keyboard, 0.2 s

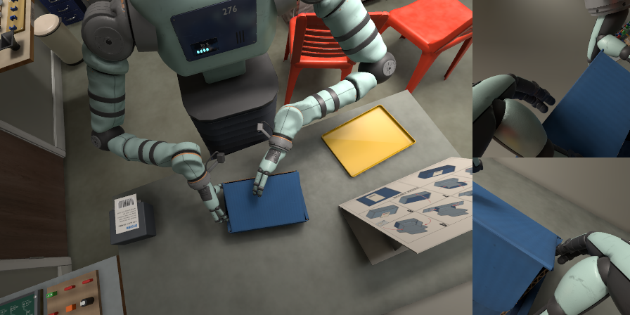R -118 715 132, 29 96 5, 11 1 -99, 81, tips 14 -12 102, 18 91 103, 3 89 105. L 0 659 172, -24 80 -55, 32 60 74, 65, tips 13 1 104, 18 -77 105, 3 -77 105. Base. Camera 803, -10 93 37, 99 11 0

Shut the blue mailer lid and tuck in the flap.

R> x6 L> a1 f9 w3 x16 thumb -1 -1 0
